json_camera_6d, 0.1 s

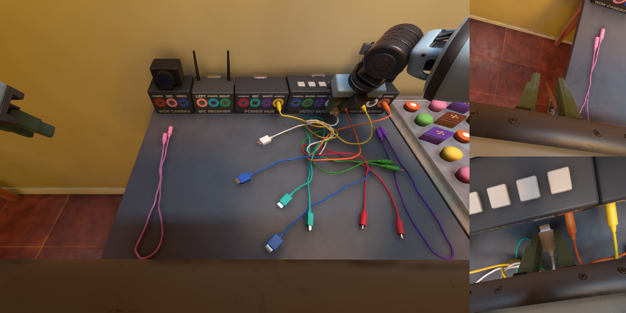R 293 -142 555, 0 25 97, 100 0 0, 21. L -348 -47 330, 0 25 97, 100 -1 0, 25. Base. Head 0 55. Camera 430, 0 -57 -82
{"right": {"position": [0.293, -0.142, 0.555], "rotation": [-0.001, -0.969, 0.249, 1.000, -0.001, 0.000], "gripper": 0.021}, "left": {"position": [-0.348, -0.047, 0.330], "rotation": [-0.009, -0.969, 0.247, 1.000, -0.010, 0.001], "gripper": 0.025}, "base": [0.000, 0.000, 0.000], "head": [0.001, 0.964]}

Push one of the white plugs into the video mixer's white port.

{"right": {"position": [0.294, -0.145, 0.556], "rotation": [-0.002, -0.969, 0.249, 1.000, -0.002, 0.001], "gripper": 0.000}, "left": {"position": [-0.348, -0.047, 0.330], "rotation": [-0.010, -0.969, 0.247, 1.000, -0.010, 0.001], "gripper": 0.025}, "base": [0.000, 0.000, 0.001], "head": [0.001, 0.963]}
